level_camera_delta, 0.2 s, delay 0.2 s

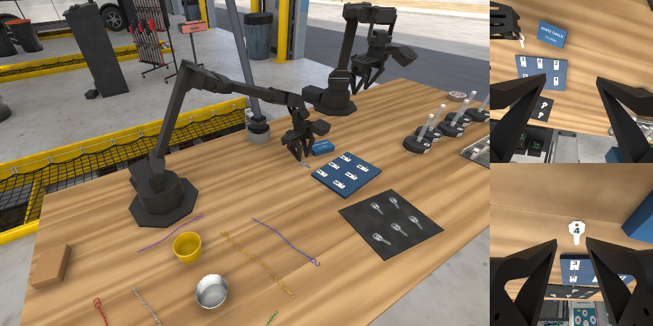R 182 527 660, 19 95 -24, 76 1 65, 36. L 364 319 741, -3 100 2, 79 1 62, 63. Camera 566, -3 64 77, 100 5 0

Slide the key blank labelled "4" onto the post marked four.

R467452468500500499499 L470530485496498496489
